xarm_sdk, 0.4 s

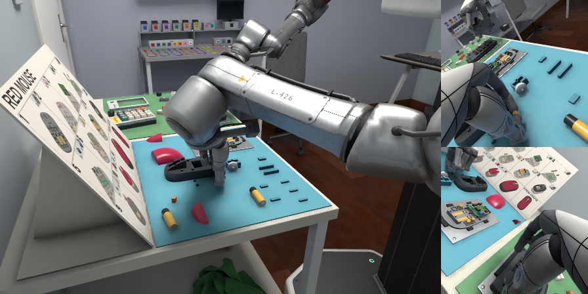R 503 -203 67, 13 12 -98, 75 64 18, 21, tips 15 25 122, 17 77 124, 7 47 81, -11 43 72. L 500 145 13, -12 -9 -99, 0 100 -9, 0, tips 18 -40 122, 19 -62 124, 7 -47 74, -10 -44 66. Base. Camera 495 720 363, 1 -90 -44, -100 -1 0
right.set_servo_cartesian([503.4, -203.5, 66.7, 169.7, -0.1, 130.3])
right.set_gripper_position(171)
right.move_thumb(15.5, 24.8, 122.1)
right.move_index(17.4, 76.6, 123.7)
right.move_middle(6.7, 47.1, 80.7)
right.move_ring(-10.8, 43.3, 71.8)
left.set_servo_cartesian([499.6, 145.2, 12.6, -175.0, -6.7, 179.5])
left.set_gripper_position(0)
left.move_thumb(18.0, -40.3, 122.4)
left.move_index(18.8, -61.7, 123.9)
left.move_middle(7.4, -46.9, 74.0)
left.move_ring(-10.5, -44.4, 65.9)
base.move(0.0, 0.0, 0.0)

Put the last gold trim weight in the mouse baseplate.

right.set_servo_cartesian([503.4, -203.4, 66.7, 169.7, -0.1, 130.3])
right.set_gripper_position(168)
right.move_thumb(15.6, 24.8, 122.0)
right.move_index(17.1, 76.5, 124.2)
right.move_middle(6.7, 47.0, 81.1)
right.move_ring(-11.6, 43.3, 71.4)
left.set_servo_cartesian([492.5, 89.6, 40.7, -178.5, -3.4, 186.4])
left.move_thumb(17.9, -44.2, 121.1)
left.move_index(19.1, -58.0, 121.8)
left.move_middle(7.3, -46.9, 73.9)
left.move_ring(-10.4, -44.4, 65.8)
